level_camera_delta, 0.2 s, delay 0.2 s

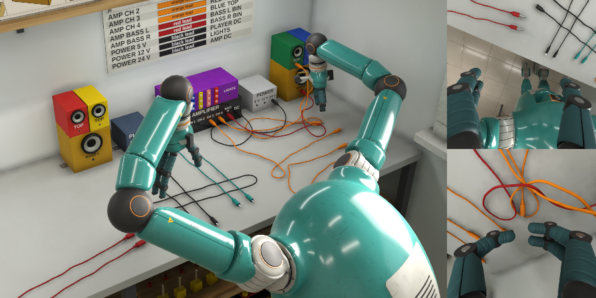R 349 1159 1976, 16 99 0, 1 0 100, 18, tips 0 -18 129, 12 17 131, -12 17 131. L -93 974 1322, 0 100 0, 59 0 80, 126, tips 0 75 145, 12 -74 147, -12 -74 147. Base. Camera 1231, 1 56 83, 100 -2 0

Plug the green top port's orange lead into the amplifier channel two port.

R527542500499546500495t500503499i500497499m500498500 L500500500 B500500500
